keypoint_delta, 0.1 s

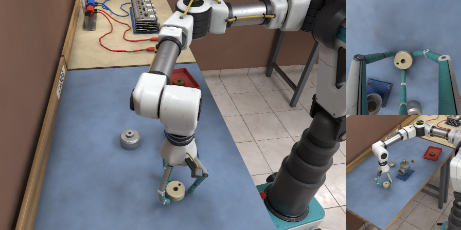R 31 630 417, 0 100 0, -100 0 5, 64, tips 0 -38 199, 33 19 199, -33 19 199. Camera 647, 3 66 75, 100 -4 0

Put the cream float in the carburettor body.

R500500500493500501507500500t500504500i496498500m504498500
